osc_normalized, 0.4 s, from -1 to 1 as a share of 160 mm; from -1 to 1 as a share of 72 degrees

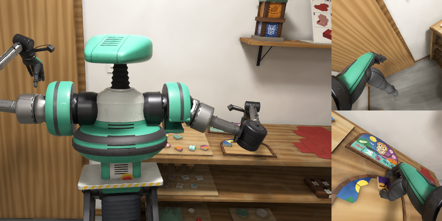R 390 -662 62, 2 1 -100, 92 -40 2, 29, tips 15 15 124, 15 75 126, 6 45 63, -10 42 56, -22 42 51. L 447 373 329, 1 0 -100, -100 0 -1, 96, tips 15 12 123, 21 -106 124, 4 -106 125, -13 -107 122, -28 -104 102. Base. Camera -942 15 681, 93 -17 -33, -16 -99 5

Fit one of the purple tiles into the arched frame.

[-0.022, -0.147, -0.089, 0.000, -0.002, -0.175, 0.70, 0.000, 0.000, 0.000, 0.000, 0.000, 0.000, 0.000, 0.000, 0.000, 0.000, 0.000, 0.000, 0.000, 0.000, 0.000, 0.000, 0.000, 0.000, 0.000, 0.000, 0.000, -1.00, 0.000, 0.000, 0.000, 0.000, 0.000, 0.000, 0.000, 0.000, 0.000, 0.000, 0.000, 0.000, 0.000, 0.000, 0.000, 0.000, 0.000, 0.000]
